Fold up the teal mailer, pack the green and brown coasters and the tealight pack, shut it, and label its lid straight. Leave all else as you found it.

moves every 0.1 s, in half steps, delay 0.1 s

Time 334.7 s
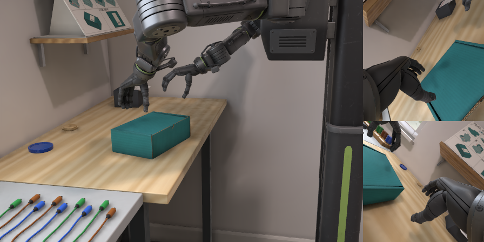C516 R492580614460592496409460490060t513503605i518576605m503575606r489576602l477578591e575528677 L465579556500600500573500432060t513497604i518424605m503424605r489424602l477423591e490507470

Re538552481
Re537554477
Re539556472
Re540560466
Re541564460
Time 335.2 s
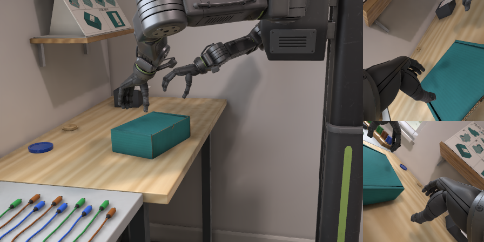C516 R492580614460592495409460490060t513503605i518576605m503575606r489576602l477578591e583540673 L465579556500600500573500432060t513497604i518424605m503424605r489424602l477423591e490507470

R501498504t500501500i500498500m500498500r500498500l500498501e542564456
R497496537501504510500t500507500i500493500m500492500r500492500l500492501e547532475
R490492576500508518500t500511500i500489500m500488500r500488500l500488501e550496497
R486492607501512524500t500511500i500489500m500488500r500488500l500489500e550474511
R484490617502512526500t500510500i500495500m500494500r500495500l500497499e547476508
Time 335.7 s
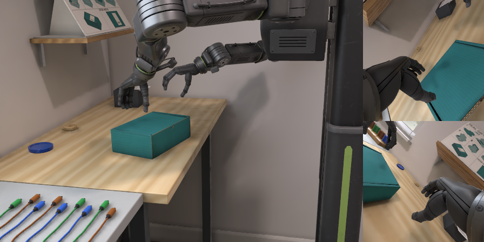C516 R492580618458590496410457491052t513506605i518572605m503571606r489571602l477572592e594548667 L465579556500600500573500432060t513497604i518424605m503424605r489424602l477423591e490507470

R482492618504514528500t500503500i500495500m500496500r500496500l500497500e542490498
R482490618502514528500t500503500e539506487
R484492615502514528500t501508498i500494499m500496499
R484492617502512528500t500501500i500499500m500500499
R484492617504514528500t500499500
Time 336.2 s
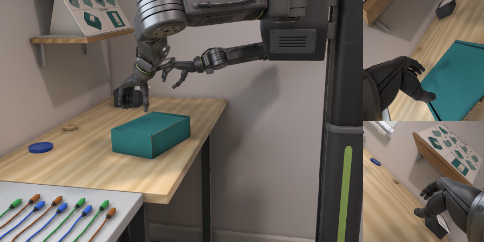C516 R486577647439579502421439500030t513518605i518560605m503560605r489561602l477563592e603546667 L465579556500600500573500432060t513497604i518424605m503424605r489424602l477423591e490507470

R482492618504514526500t499497500m500501500
R482490618502514526500t500499500
R482490616502514528500
R482492616502514528500
R481494614502514528500
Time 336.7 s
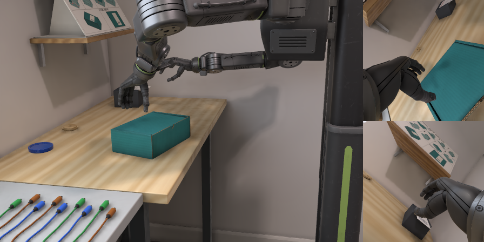C516 R482575671426566508434425505030t513518604i518561605m503560605r489561602l477563592e603556659 L465579556500600500573500432060t513497604i518424605m503424605r489424602l477423591e490507470

R482514603501512524500
R484540587501510520500
R474568558500508514500
R462582530
R465564507
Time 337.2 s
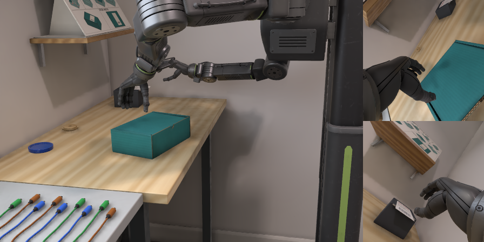C516 R477581696415551516450414509030t513518604i518561605m503560605r489561602l477563592e588565651 L465579556500600500573500432060t513497604i518424605m503424605r489424602l477423591e490507470

R480532499
hold
hold
R502498498
R498500498
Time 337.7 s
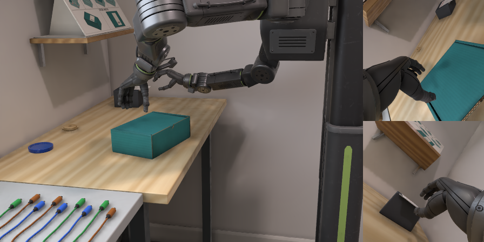C516 R473589698415550517451413510030t513518604i518561605m503560605r489561602l477563592e579567648 L465579556500600500573500432060t513497604i518424605m503424605r489424602l477423591e490507470

R484510502
R467518507
R456516506
R456508506
R460500505
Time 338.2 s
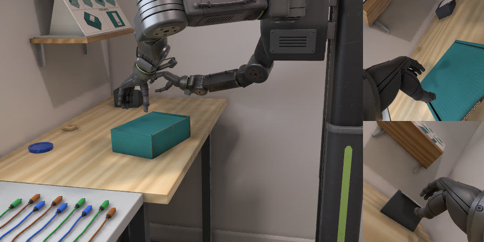C516 R468592699415550517451413510030t513518604i518561605m503560605r489561602l477563592e571566648 L465579556500600500573500432060t513497604i518424605m503424605r489424602l477423591e490507470

R462498505
R474496504
hold
R498498498
hold
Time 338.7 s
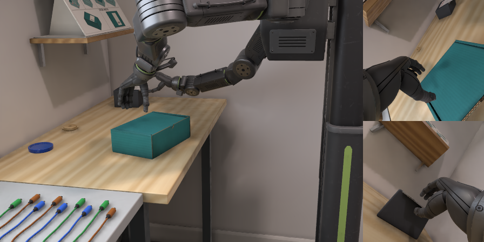C516 R460592700415550517451413510030t513518604i518561605m503560605r489561602l477563592e562562649 L465579556500600500573500432060t513497604i518424605m503424605r489424602l477423591e490507470

hold
Rt500502500i500497500m500498500r500498500l500498500
Rt500505500i500494500m500496500r500495500l500496500
Rm500496500l500496500
Rt500504500i500494500m500496500r500495500l500495500
Rt500504500i500494500m500496500r500495500l500495500
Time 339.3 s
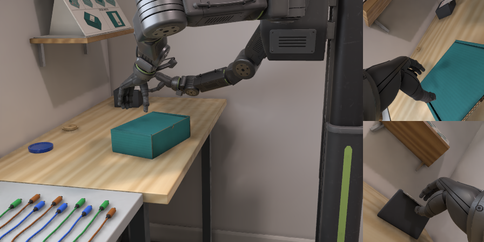C516 R460592700415550517451413510022t513522604i518556606m503557605r489557602l477559592e561562649 L465579556500600500573500432060t513497604i518424605m503424605r489424602l477423591e490507470

Rt500504500i500494500m500496500r500495500l500494500
Rt500504500i500494500m500496500r500495500l500494500
Rt500504500i500494500m500496500r500495500l500494500
Rt500504500i500494500m500496500r500495500l500494500
Rt500504500i500494499m500495500r500495500l500494500
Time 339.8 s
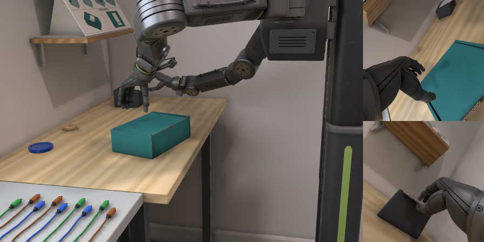C516 R460592700415550517451413510010t513527604i518547606m503551605r489550602l476551592e561562649 L465579556500600500573500432060t513497604i518424605m503424605r489424602l477423591e490507470

Rt500504500m500495500r500495500l500495500
Rt500505500i500498499m500495500r500495500
Rt499500500m500495500
Rt500504499i499496499m500500499r500495500l501496500
Rt501510496i499493497m500500498
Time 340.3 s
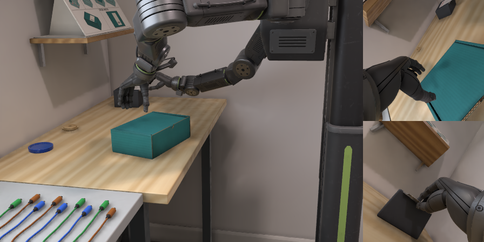C516 R460592700415550517451413510001t513530605i518544606m503544605r489542603l476544592e561562649 L465579556500600500573500432060t513497604i518424605m503424605r489424602l477423591e490507470

Rt502516493i499491496m501499498r501497499
Rt502515494r501496498
Ri499491497m500498500r502495498
Rr501495498
hold
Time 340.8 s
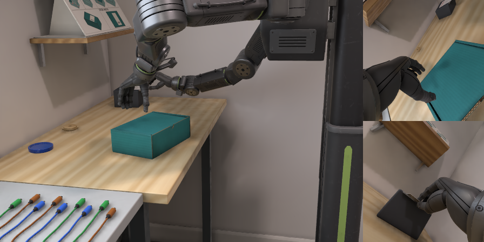C516 R460592700415550517451413510000t513533604i519543606m504544604r489542603l477541592e561562649 L465579556500600500573500432060t513497604i518424605m503424605r489424602l477423591e490507470

Rt501513495i498491496
hold
R502498500
R498488500
R494474501
R490466501
R486460502
